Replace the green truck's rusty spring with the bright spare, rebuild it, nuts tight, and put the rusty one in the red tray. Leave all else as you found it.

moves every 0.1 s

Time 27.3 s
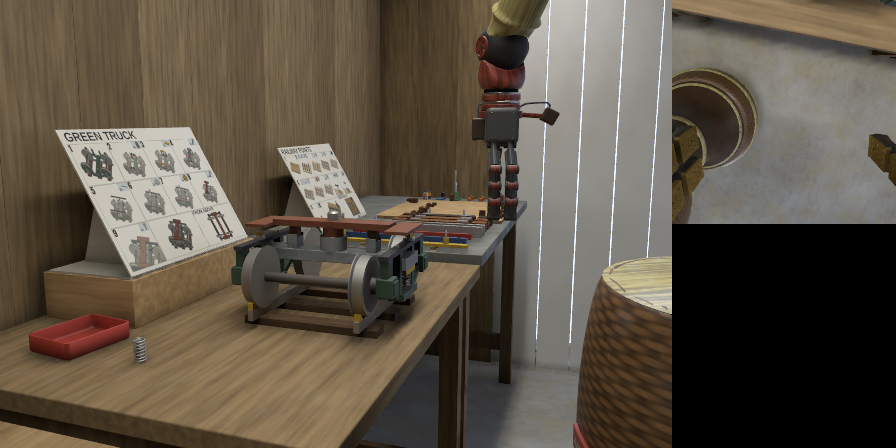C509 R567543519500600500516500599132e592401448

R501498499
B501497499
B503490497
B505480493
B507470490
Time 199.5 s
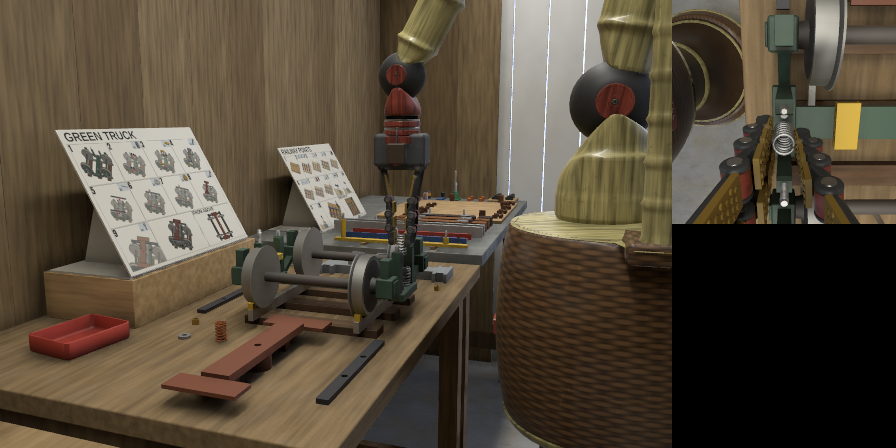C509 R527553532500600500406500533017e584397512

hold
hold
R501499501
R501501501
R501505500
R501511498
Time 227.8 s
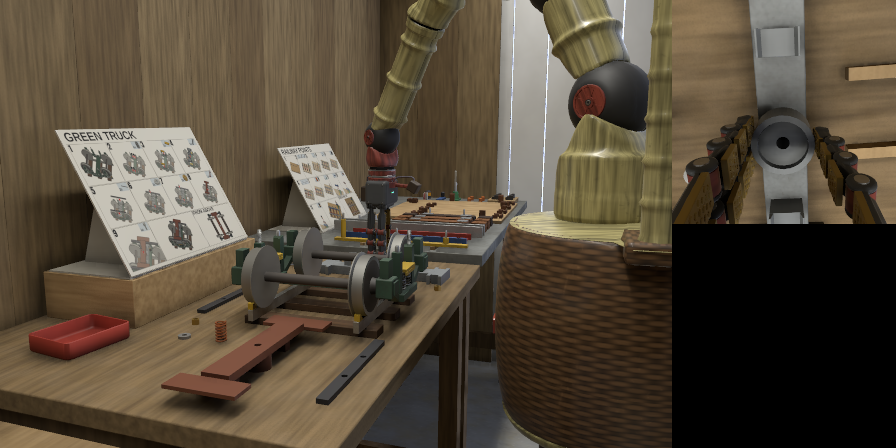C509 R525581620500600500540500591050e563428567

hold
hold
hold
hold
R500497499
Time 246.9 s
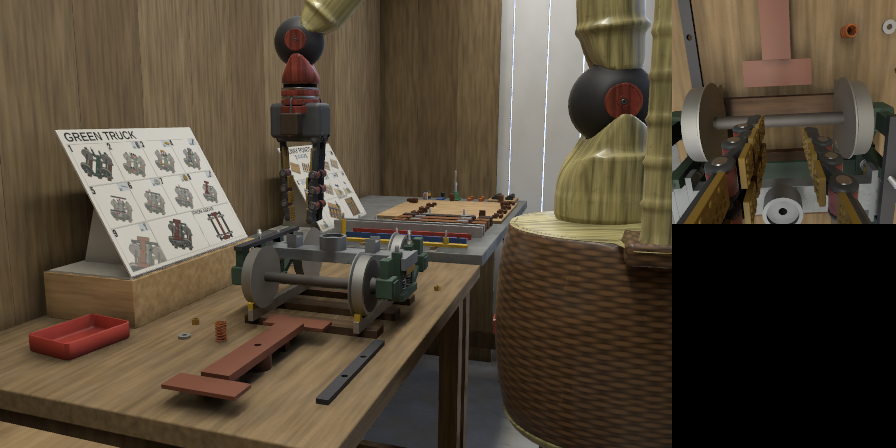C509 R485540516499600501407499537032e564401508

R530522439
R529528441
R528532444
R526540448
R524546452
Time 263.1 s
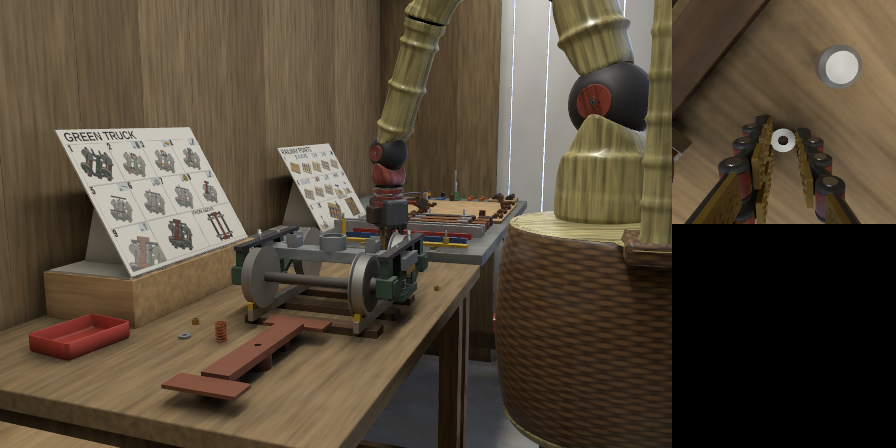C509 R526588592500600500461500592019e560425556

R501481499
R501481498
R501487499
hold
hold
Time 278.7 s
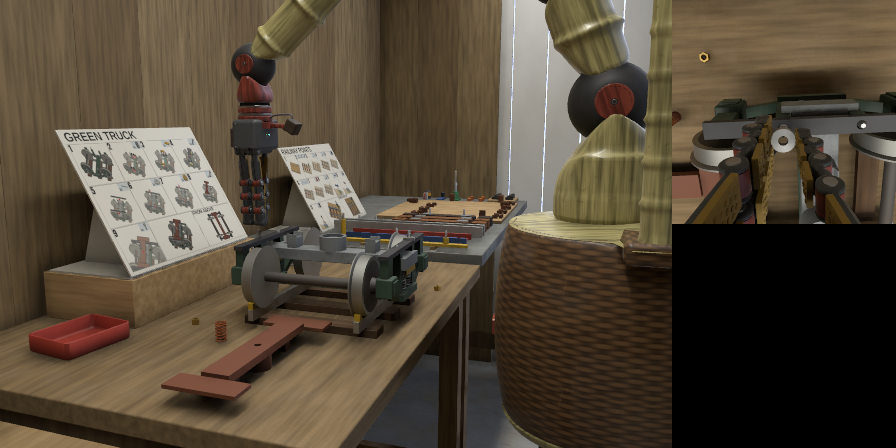C509 R461546551500600500537500593019e543415525

R501499501
R501500501
R502503501
R502505500
R502506500
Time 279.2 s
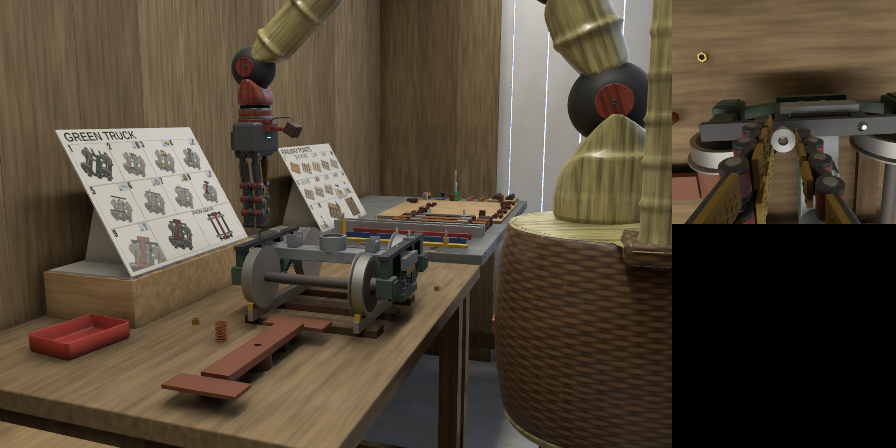C509 R461548552500600500537500593019e542416525

R501504500
R501502501
hold
hold
hold
hold
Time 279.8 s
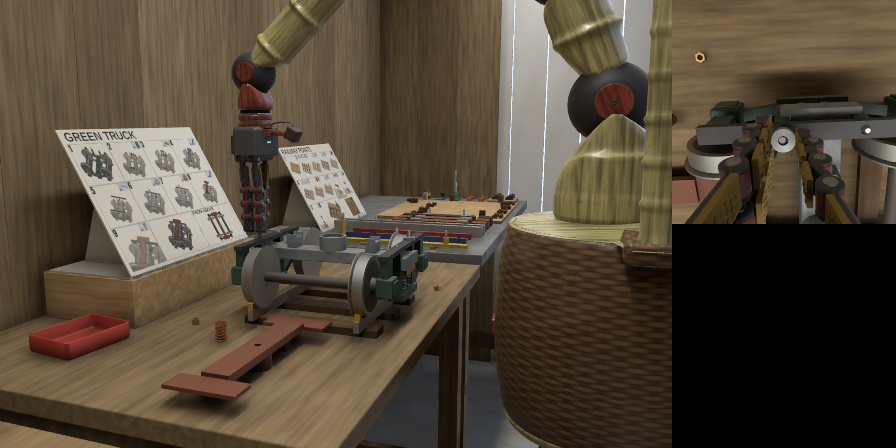C509 R461549552500600500537500593019e541416525

R501502500
R501505500
R502508500
R502507501
hold
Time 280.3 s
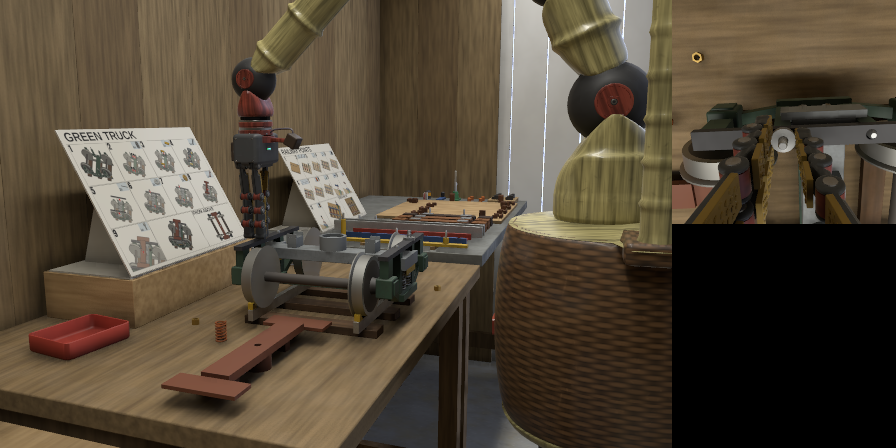C509 R461553552500600500537500593019e540418526

hold
R501498500
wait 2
R501498501500500500515
R502498501500500500513
hold
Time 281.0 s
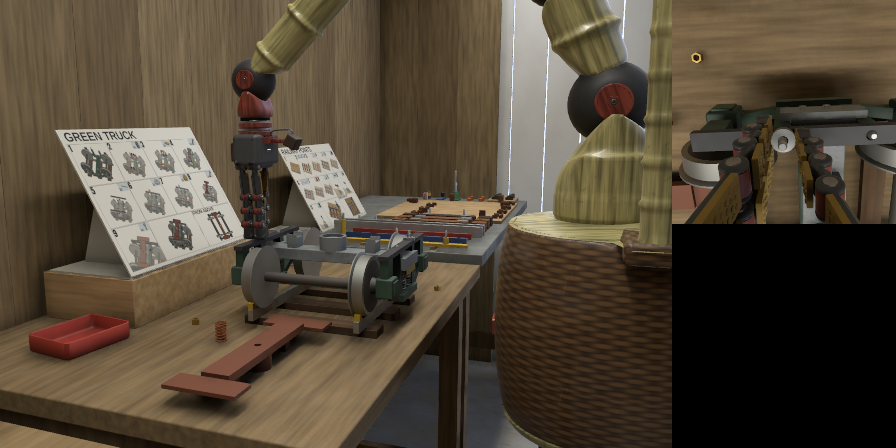C509 R461553552500600500537500593019e540418526

hold
R501499500
hold
hold
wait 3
R502486501
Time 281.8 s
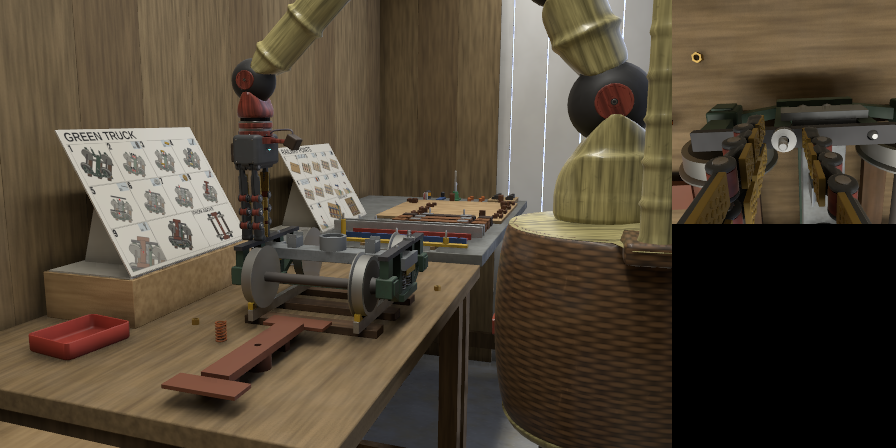C509 R461553551500600500537500593032e540418526

R501474500500499500492
R495468496500494501500
R489473490500487500500
R478479483500476500500
R470486477500468500500
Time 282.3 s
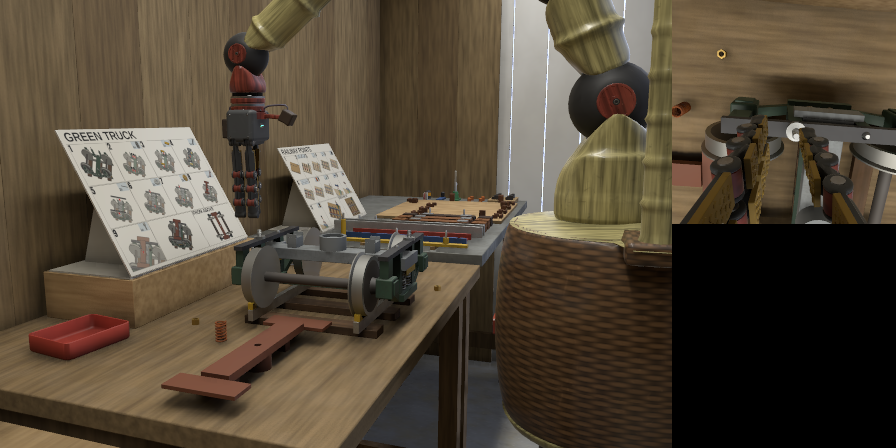C509 R456541548500600500520500598023e542414523

R466497474500463500500
R467508474500463500500
R470522475499465500500
R473533478499469500500
R478547483500475501500
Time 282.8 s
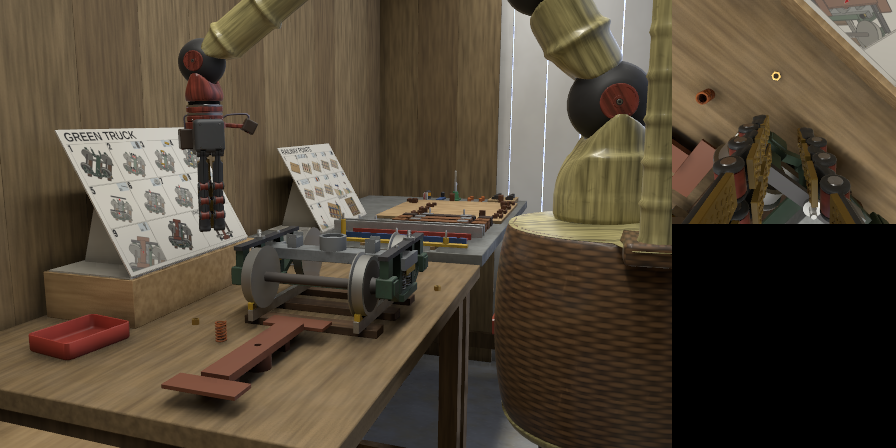C509 R439548535501600500460500592024e529425518

R483555486500480501500
R490560491500486501500
R494559495499491501500
R498550498
R500537499500499502500
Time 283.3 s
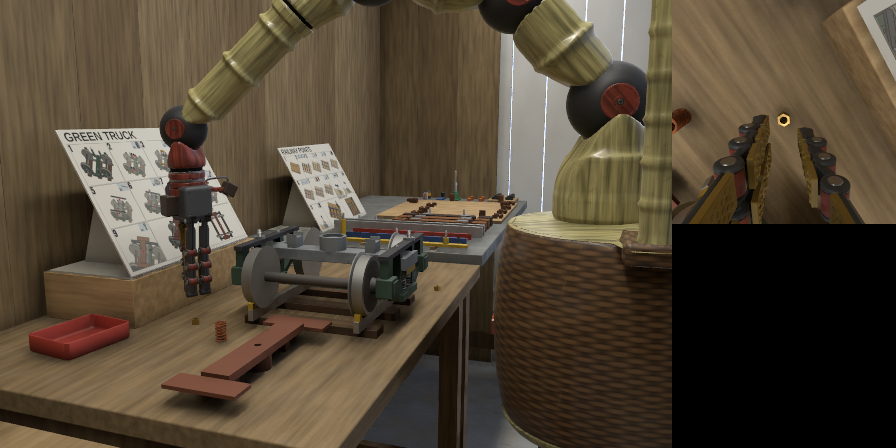C509 R433577530501600500440501580024e516443518

R502519500
R502506500
hold
hold
hold
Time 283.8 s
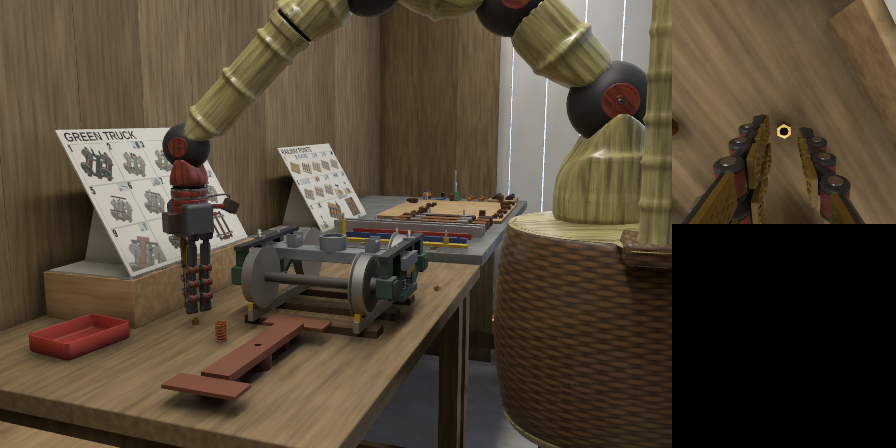C509 R433582530500600500440500580024e515446518

R501505501500499500500
R502511501500498500500
R502515501500498500500
R501511501
R501505501
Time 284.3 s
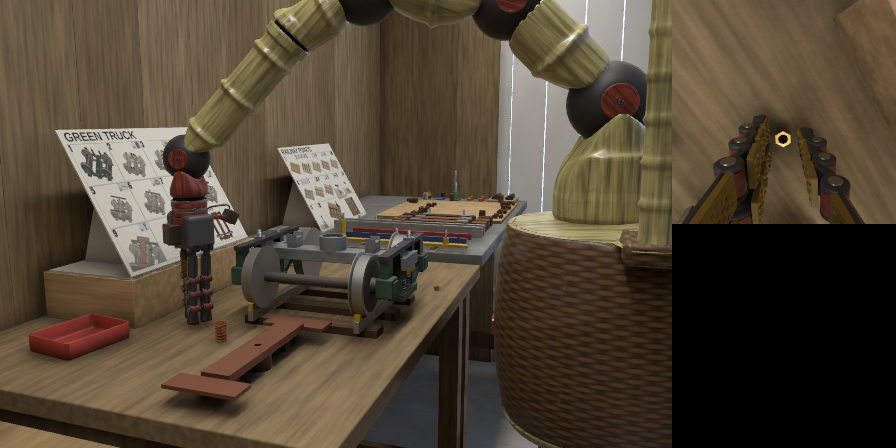C509 R433588530500600500438500578024e513449518

R502500500
hold
R502498500500500500483
hold
hold
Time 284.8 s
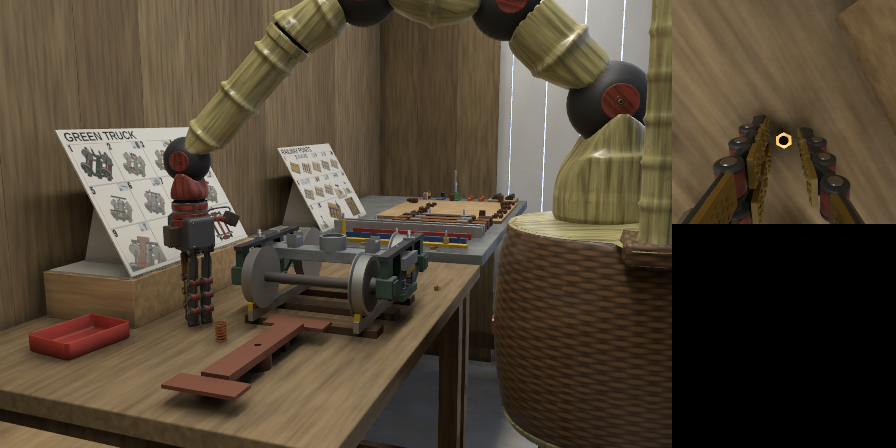C509 R433588530500600500438500578024e513450518

hold
hold
hold
hold
hold
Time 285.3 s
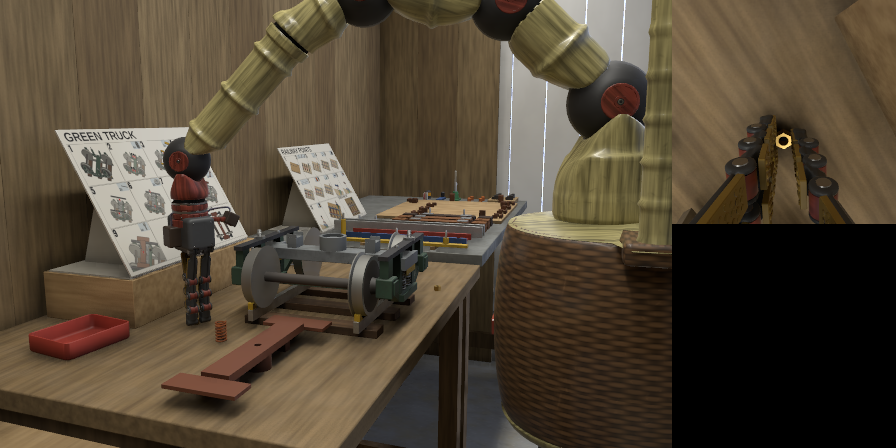C509 R433588530500600500438500578011e513450518

hold
hold
hold
R501492501
R501486501
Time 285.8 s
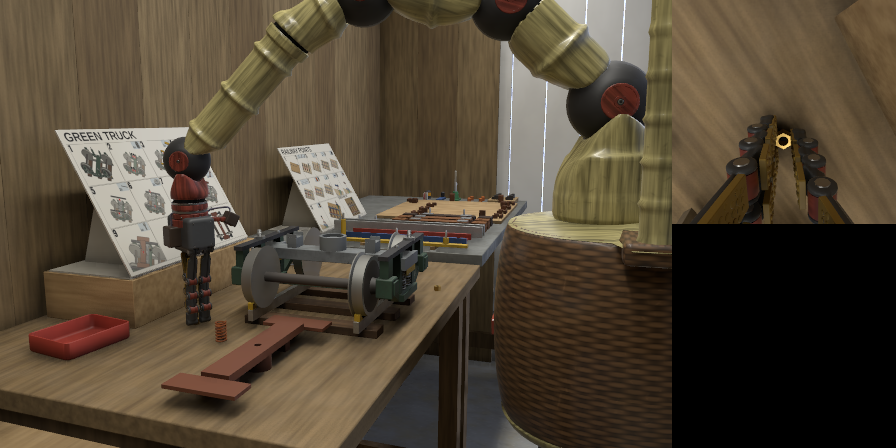C509 R433588530500600500438500578011e513449518

R501480501
R502481500
R501487500
R501494500
hold
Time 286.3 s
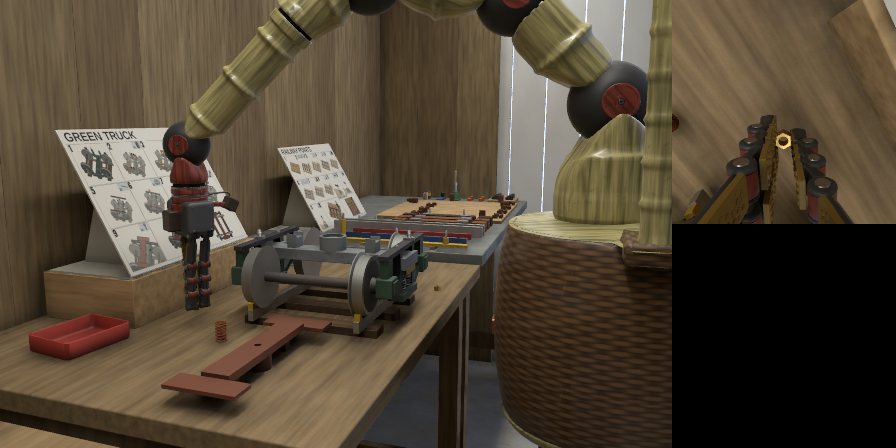C509 R433581530500600500438500578011e515445518

hold
hold
hold
hold
R502497500
hold
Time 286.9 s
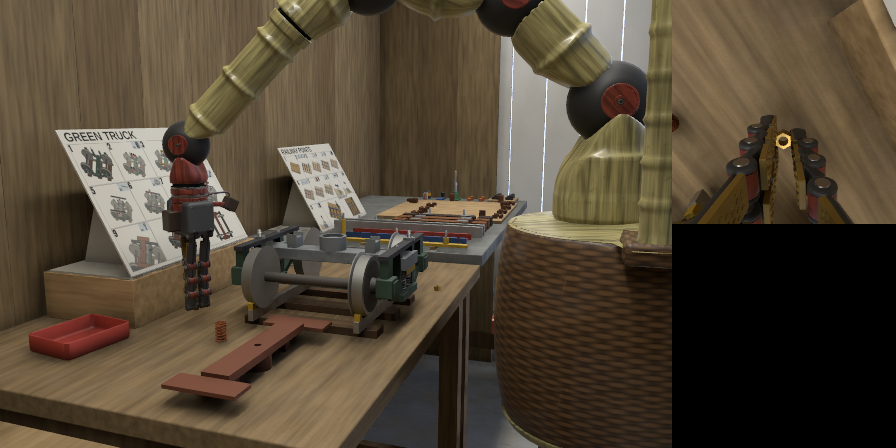C509 R433581530500600500438500578011e515445518

hold
hold
hold
R502484501500499500500
R504467502500497500500
R507449505500493501500
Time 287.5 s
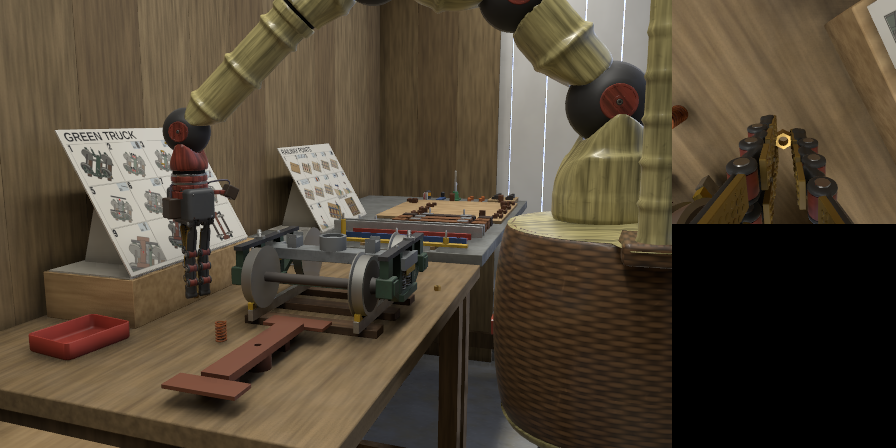C509 R434573531500600500436499577011e517441518

R512443508499487500500
R517442513499480500500
R521447516500475499500
R525456519500469499500
R527463521500465499500
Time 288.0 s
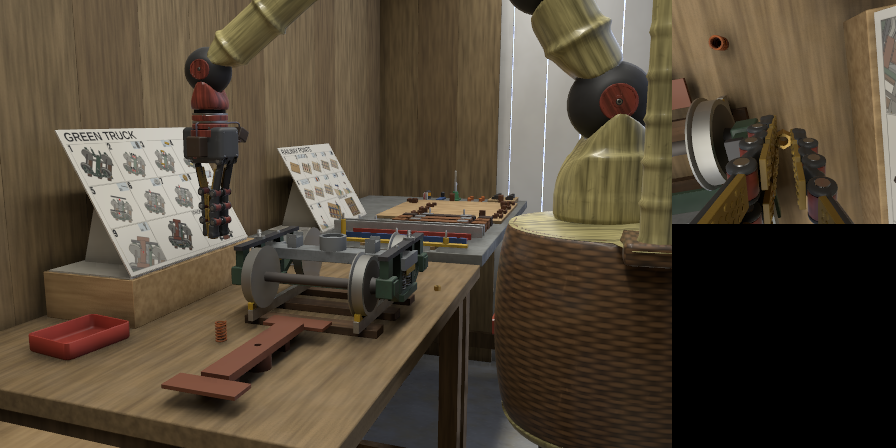C509 R443548537499600500410499544010e531423519

R530472523500462499500
R532480524501460499500
R532492524501460499500
R530501523500461499500
R524509519500469499500
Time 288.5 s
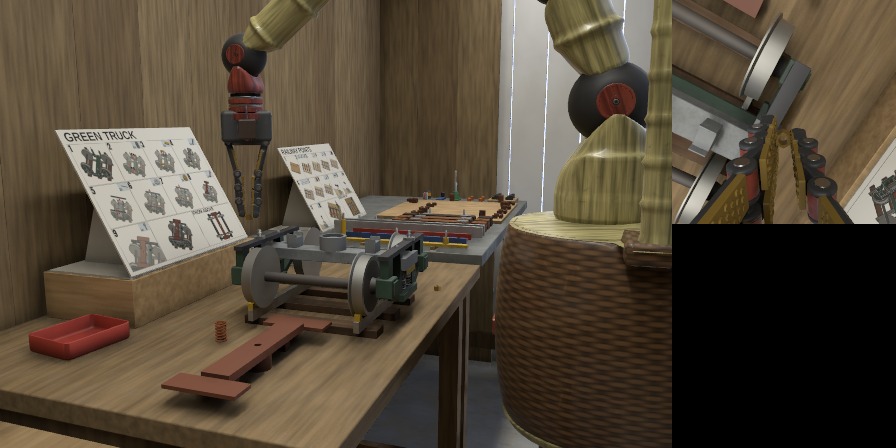C509 R458542549499600499402499478010e542415523

R517511513500478500500
R510508506501488500500
R505502502
hold
hold
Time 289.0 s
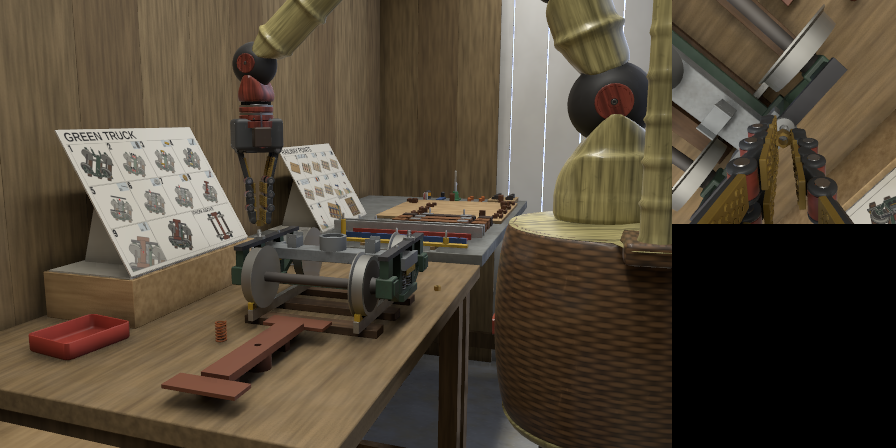C509 R461546551499600500407500464010e543414525

hold
R501500501
R501501501499500500500
R501504500
R501507500
R501509500
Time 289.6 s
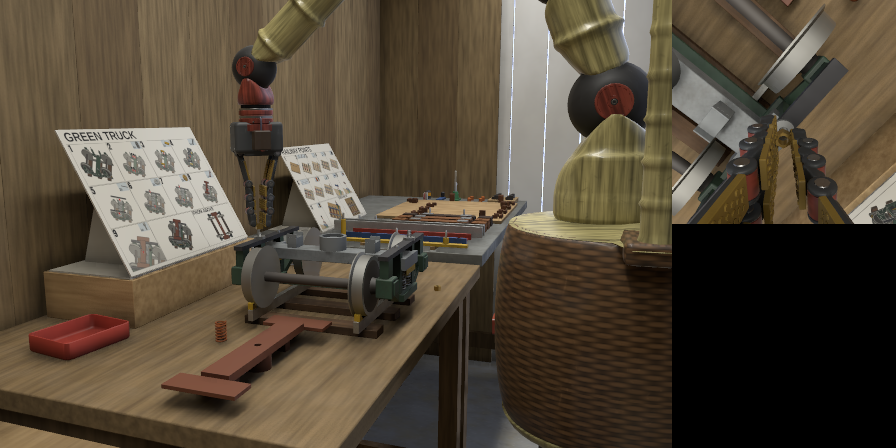C509 R461548551500600499407500464010e542416525

R501508501
R501505501
hold
hold
R502502501500524500500
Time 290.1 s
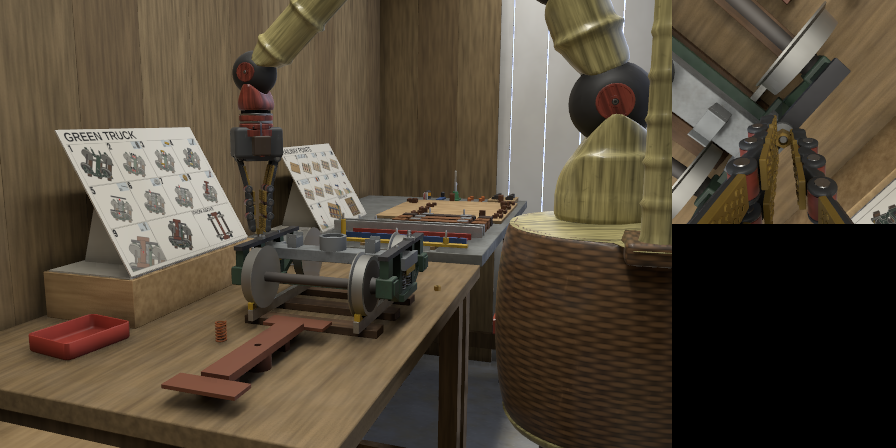C509 R461549551499600500407499464010e541417525

R502502501500549500500
R502502501500562499500
R502502501500562499500
R502502500500562500500
R502502500500563500500
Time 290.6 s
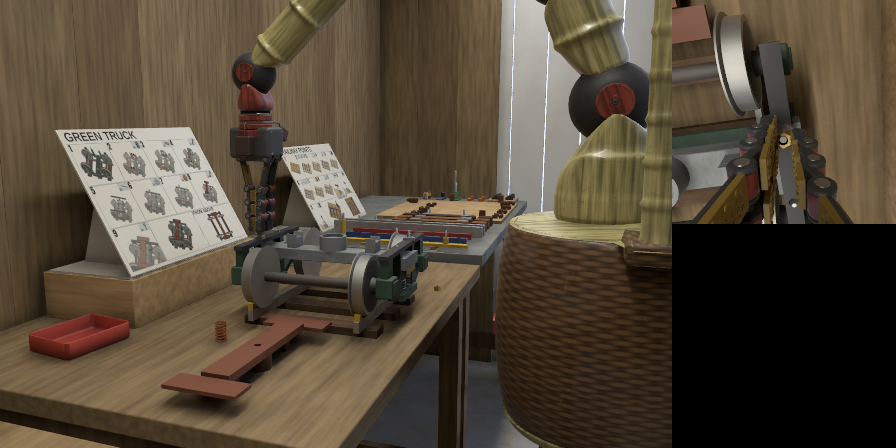C509 R461550551500600500417500556010e541417525

R502502500500563500500
R502502500500563500500
R502502500500563500500
R501502500499563500500
R501502500499562500500
